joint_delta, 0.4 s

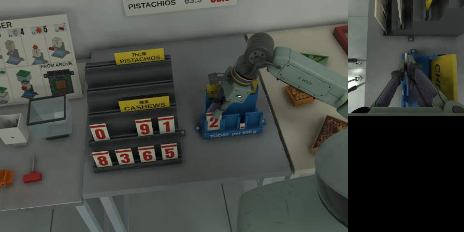R joints 55 87 -67 116 -73 90 -24, 651 101 116, 2 40 -92, 100 -4 1, 4. Torso joints 594. Base. Camera -4 275 945, 62 -4 -78, -14 -99 -5

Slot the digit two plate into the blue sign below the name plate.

R500500500500500500500518
